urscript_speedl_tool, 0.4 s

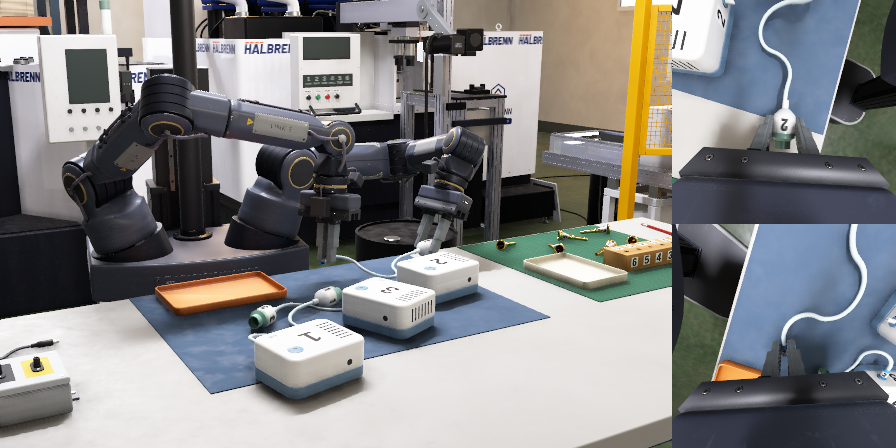R -19 414 1445, -6 99 -13, 87 -1 -49, 9. L 188 431 1575, -36 88 -30, -66 -1 76, 31. Camera 466, 0 24 97, 100 0 0

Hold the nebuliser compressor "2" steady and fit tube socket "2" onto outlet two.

speedl(in_tool([0.042, 0.097, -0.007, -0.44, 0.19, -1.21]), a=5) # right
rq_move(255) # right
speedl(in_tool([-0.082, -0.116, -0.045, 0.08, -0.08, -0.15]), a=5) # left
rq_move(191) # left
